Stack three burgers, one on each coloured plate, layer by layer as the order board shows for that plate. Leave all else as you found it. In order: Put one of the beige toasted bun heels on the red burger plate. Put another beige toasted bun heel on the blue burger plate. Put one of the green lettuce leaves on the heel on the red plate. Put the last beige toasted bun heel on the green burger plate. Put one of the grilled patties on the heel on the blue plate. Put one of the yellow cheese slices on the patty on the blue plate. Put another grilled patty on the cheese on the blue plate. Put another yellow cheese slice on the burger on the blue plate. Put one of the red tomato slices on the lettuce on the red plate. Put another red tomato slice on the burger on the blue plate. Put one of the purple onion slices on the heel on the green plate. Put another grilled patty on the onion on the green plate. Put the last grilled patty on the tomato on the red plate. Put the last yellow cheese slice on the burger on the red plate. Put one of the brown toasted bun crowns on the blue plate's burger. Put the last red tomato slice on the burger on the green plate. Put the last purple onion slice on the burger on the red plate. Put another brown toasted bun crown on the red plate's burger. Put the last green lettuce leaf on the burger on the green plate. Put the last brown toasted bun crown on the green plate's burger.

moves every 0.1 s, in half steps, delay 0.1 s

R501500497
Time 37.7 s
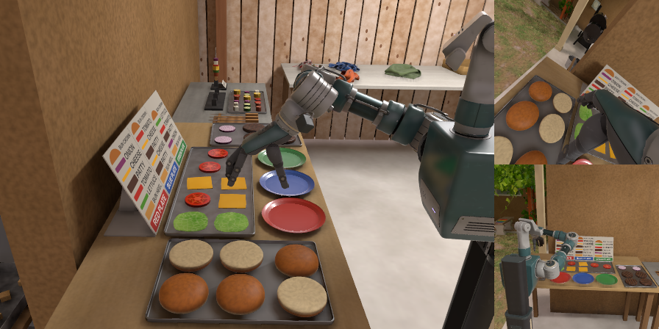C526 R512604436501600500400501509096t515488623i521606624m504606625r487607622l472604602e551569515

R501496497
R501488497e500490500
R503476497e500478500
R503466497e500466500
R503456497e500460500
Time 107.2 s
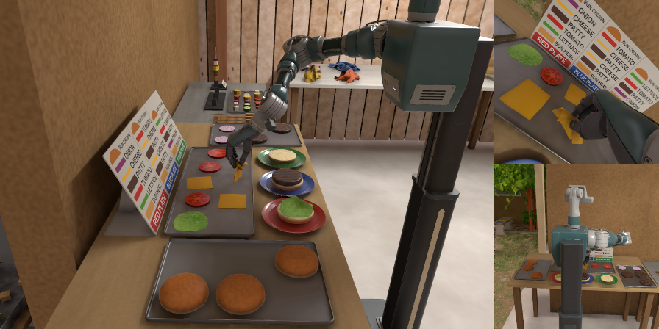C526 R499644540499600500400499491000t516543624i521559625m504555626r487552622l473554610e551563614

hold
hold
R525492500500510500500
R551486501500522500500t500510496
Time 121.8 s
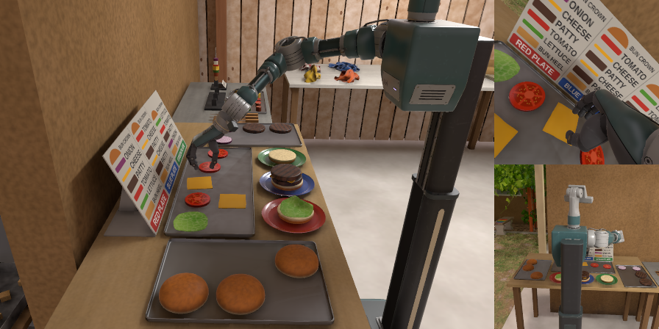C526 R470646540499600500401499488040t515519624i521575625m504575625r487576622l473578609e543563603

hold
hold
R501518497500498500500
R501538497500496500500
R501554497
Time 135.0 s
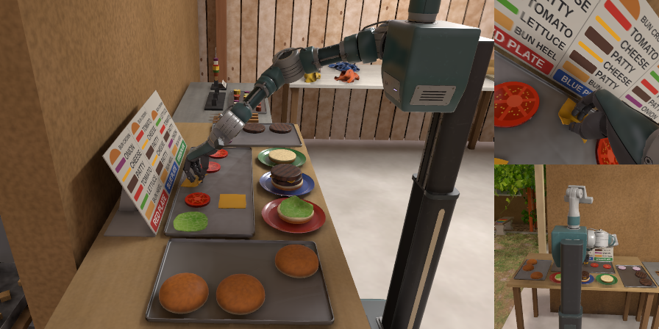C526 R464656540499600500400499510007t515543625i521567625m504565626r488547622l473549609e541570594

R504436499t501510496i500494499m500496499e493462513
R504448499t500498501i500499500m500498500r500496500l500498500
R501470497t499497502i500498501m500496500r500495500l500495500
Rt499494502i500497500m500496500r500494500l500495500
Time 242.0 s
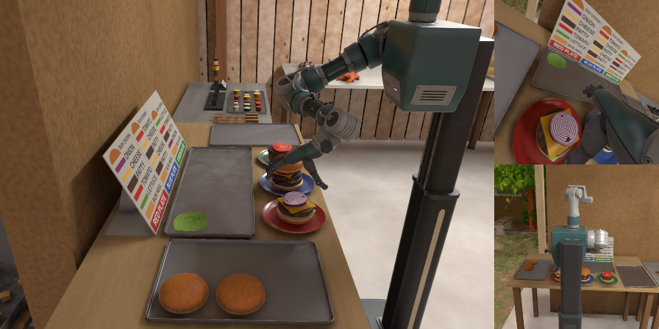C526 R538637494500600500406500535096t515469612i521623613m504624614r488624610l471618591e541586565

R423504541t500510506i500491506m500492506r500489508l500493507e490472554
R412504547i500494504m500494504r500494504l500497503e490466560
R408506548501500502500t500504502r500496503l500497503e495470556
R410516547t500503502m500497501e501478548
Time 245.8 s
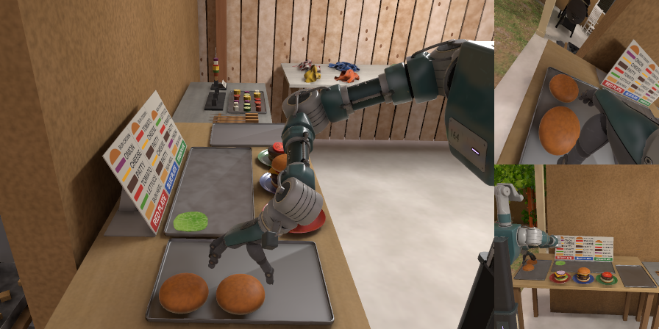C526 R504646410500600501407499536096t515481619i521613620m504613622r488613618l472610598e542579481

hold
hold
hold
hold
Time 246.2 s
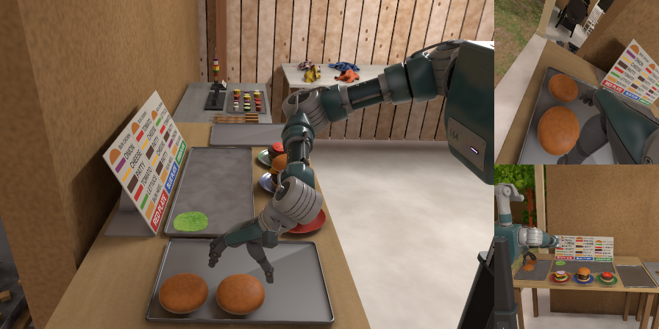C526 R504646412500600500407499536096t515481619i521613620m504613622r488613618l472610598e542579482

R501518497500504500500
R501538497500508500500
R501554497501508502500
R501554497501508502500
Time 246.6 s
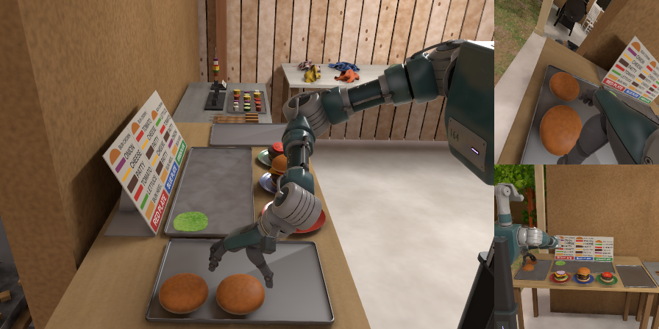C526 R504651411500600500408500540096t515481619i521613620m504613622r488613618l472610598e543583479

R502546499
R501532497e503510491
R501516497
R502504499
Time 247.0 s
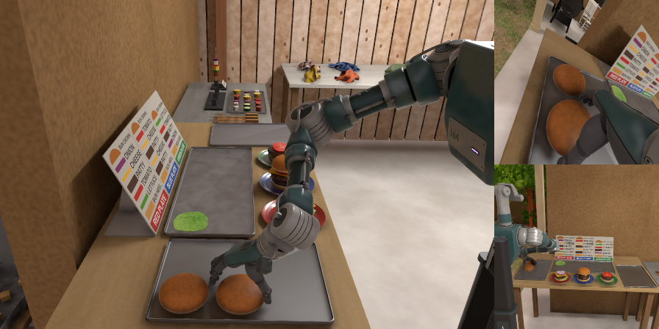C526 R504660411499600501409499542096t515481619i521613620m504613622r488613618l472610598e545586477

hold
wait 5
R502498499
hold
hold
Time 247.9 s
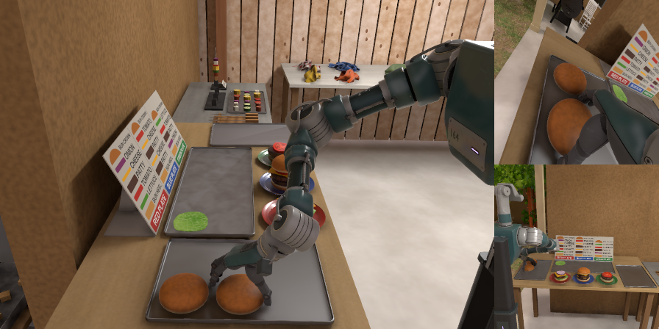C526 R504660411499600501409499542096t515481619i521613620m504613622r488613618l472610598e545586478

hold
R501500496t500504503i500494503m500494503r500493503l500492505
R501502491t500509505i500489505m500488504r500488503
Rt500511505i500489505m500488503r500489503l500494504
Rt500503501i500500501m500499501r500496501
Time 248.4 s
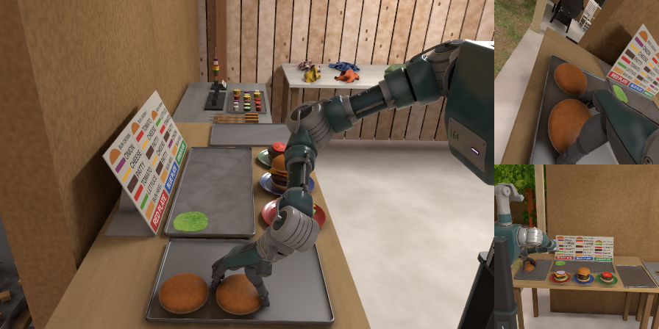C526 R504660410499600501409499542096t515489623i521603625m504604625r488602622l472600604e545586477

Rt500507502i500497501m500497501r500497500l500499501
Rr500497500
Rt500506502
Rt500507502i500499500m500496500r500497500l500498501
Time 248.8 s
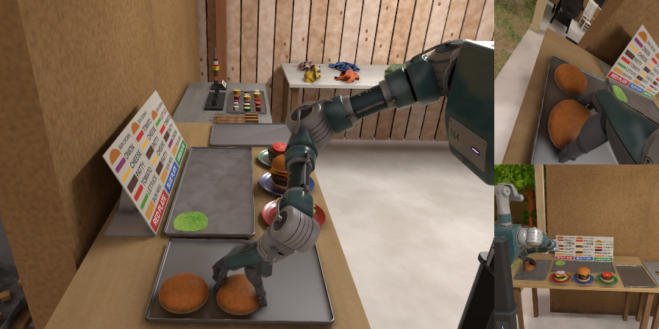C526 R504660410499600501409499542095t515491624i521599626m504604625r488599622l472599605e544586477

hold
hold
hold
R502500499
R502496499
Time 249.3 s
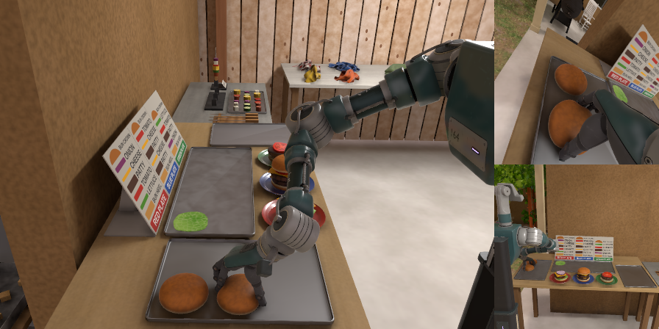C526 R504659410499600500409499542091t515493625i521598627m504601625r488597622l472597606e544586477

R504478499
R506456505i500502500
R514436525m500499500
R525432551e501462563
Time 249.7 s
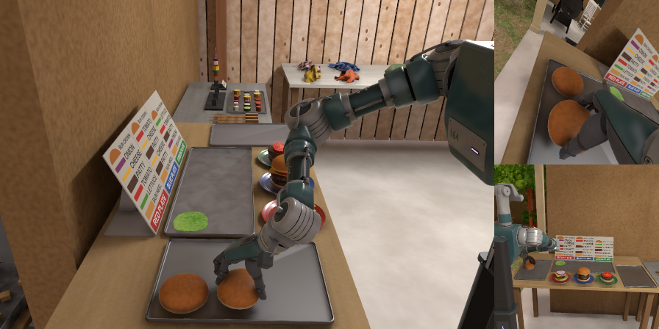C526 R505650414499600501409499542090t515495625i521600626m504601625r488597622l472597606e544583481

R537448576i500499500r500499500l500499500e514464584
R546470592500498500500e529470598
R551486601m500498500e543478602
R549488602e553478601
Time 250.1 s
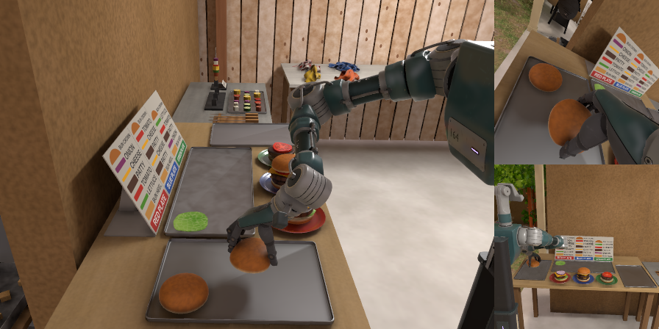C526 R513644431499600500409499541089t515496625i521599626m504600625r488597621l472596606e549577500

R549488600501498497500t500503500r500499500e561472598
R550488599501496497500i500499500e568466596
R551488601i500498500l500500501e578464595
R549488602500498500500t500502500m500498500r500498500l500499501e587460590
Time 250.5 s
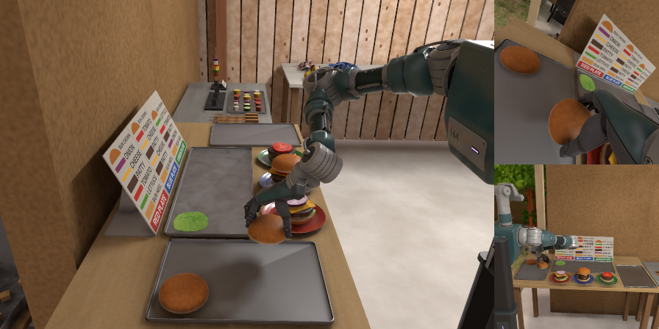C526 R523642453500600500408499540087t515497625i521599626m504599625r488596621l472597606e563570520

R549488602500498500500l500498501e598456584
R549488600t500501500r500498500e606454577
R550490599501498497500e615450571
R549490600t500499500r500498500e621450558
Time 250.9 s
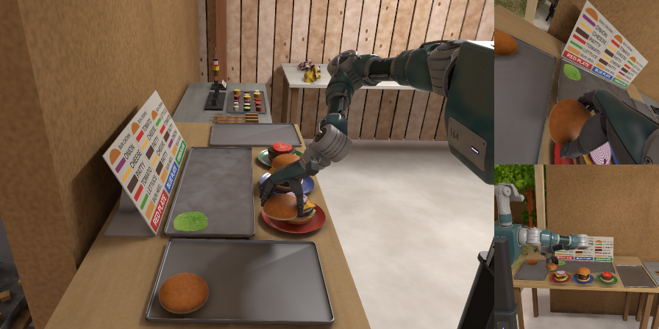C526 R533639474500600500408500538086t515497625i521598626m504598625r488594621l472594607e584561537

R547496596500498500500e624450547
R544506587e608456531
R531518557
R513526527i500500499
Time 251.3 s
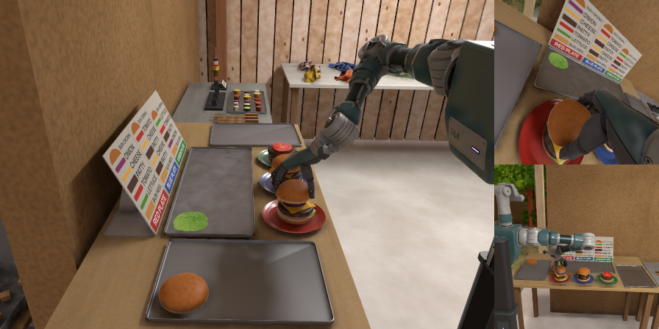C526 R541640492500600500407500538088t515494625i521598626m504598625r488593621l472594607e604553544

R504522507
hold
Rl500499500
hold
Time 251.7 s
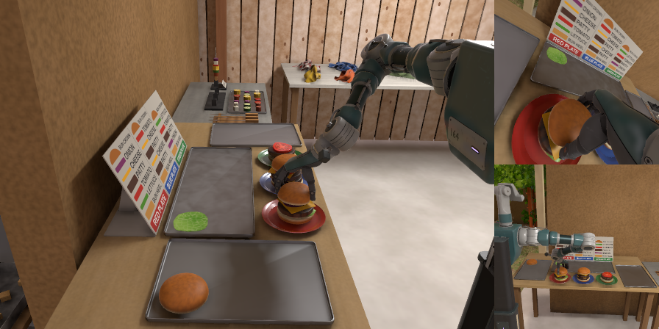C526 R541643493500600500407500538088t515495625i521598625m504598625r488593621l472594607e605553544

Rl500498501
R499496498t500498499i500503500m500503500r500504500l500502499
R499494498t500492497i500509498m500509498r500512499l500511495
R501486497t500489496i500512496m500513497r500515498l500515492
